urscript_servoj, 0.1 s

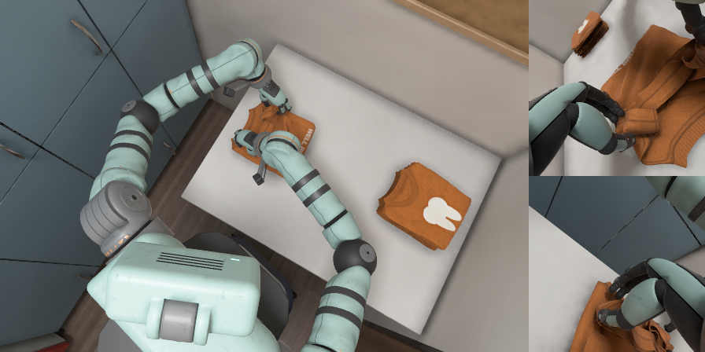R joints 73 1 -66 73 85 -64 4, 387 227 42, -1 3 -100, -2 100 3, 26, tips 13 20 104, 18 59 105, 4 59 105. L joints 39 46 -19 86 109 -96 -23, 521 256 43, 0 4 -100, -26 96 4, 26, tips 13 -20 104, 18 -59 105, 4 -59 105. Torso joints 232. Base. Camera 171 -40 1146, 17 16 -97, 69 -73 0
servoj([1.2674, 0.0238, -1.1545, 1.2753, 1.4808, -1.1134, 0.0699]) # right
rq_move(172) # right
set_thumb([0.013, 0.020, 0.104]) # right
set_index([0.018, 0.059, 0.105]) # right
set_middle([0.004, 0.059, 0.105]) # right
servoj([0.6821, 0.8059, -0.3281, 1.5000, 1.9011, -1.6804, -0.4099]) # left
rq_move(172) # left
set_thumb([0.013, -0.020, 0.104]) # left
set_index([0.018, -0.059, 0.105]) # left
set_middle([0.004, -0.059, 0.105]) # left
set_torso([0.232])
set_base([0.000, 0.000, 0.0000])

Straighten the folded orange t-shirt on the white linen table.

servoj([1.2682, 0.0241, -1.1536, 1.2735, 1.4837, -1.1147, 0.0680]) # right
rq_move(168) # right
set_thumb([0.013, 0.018, 0.104]) # right
set_index([0.018, 0.061, 0.105]) # right
set_middle([0.004, 0.061, 0.105]) # right
servoj([0.6849, 0.8063, -0.3312, 1.4988, 1.9027, -1.6834, -0.4055]) # left
rq_move(169) # left
set_thumb([0.013, -0.018, 0.104]) # left
set_index([0.018, -0.060, 0.105]) # left
set_middle([0.004, -0.060, 0.105]) # left
